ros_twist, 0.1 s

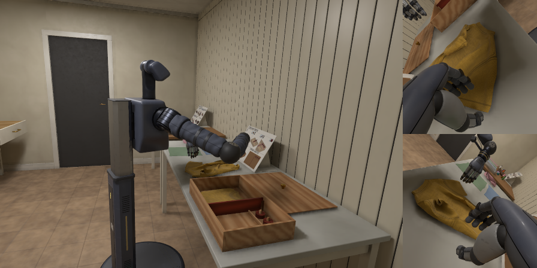R 478 -170 153, 8 26 -96, 8 96 26, 44, tips 15 17 125, 21 77 125, 4 77 125, -12 77 122, -28 79 110. L 485 250 57, 3 -5 -100, 14 99 -5, 44, tips 15 -17 124, 21 -76 126, 4 -76 125, -13 -77 122, -28 -79 109. Base. Camera -450 -1250 605, 55 81 -21, 83 -56 4

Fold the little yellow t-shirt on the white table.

right_twist: {linear: {x: 0.000, y: 0.000, z: 0.000}, angular: {x: 0.00, y: 0.00, z: 0.00}}
right_gripper: {position: 0.044}
right_thumb: {thumb_x: 0.000, thumb_y: 0.000, thumb_z: 0.000}
right_index: {index_x: 0.000, index_y: 0.000, index_z: 0.000}
right_middle: {middle_x: 0.000, middle_y: 0.000, middle_z: 0.000}
right_ring: {ring_x: 0.000, ring_y: 0.000, ring_z: 0.000}
right_little: {little_x: 0.000, little_y: 0.000, little_z: 0.000}
left_twist: {linear: {x: 0.004, y: 0.000, z: -0.076}, angular: {x: 0.00, y: 0.02, z: 0.03}}
left_gripper: {position: 0.045}
left_thumb: {thumb_x: 0.000, thumb_y: 0.000, thumb_z: 0.000}
left_index: {index_x: 0.000, index_y: 0.000, index_z: 0.000}
left_middle: {middle_x: 0.000, middle_y: 0.000, middle_z: 0.000}
left_ring: {ring_x: 0.000, ring_y: 0.000, ring_z: 0.000}
left_little: {little_x: 0.000, little_y: 0.000, little_z: 0.000}
cmd_vel: {linear: {x: 0.000, y: 0.000}, angular: {z: 0.00}}
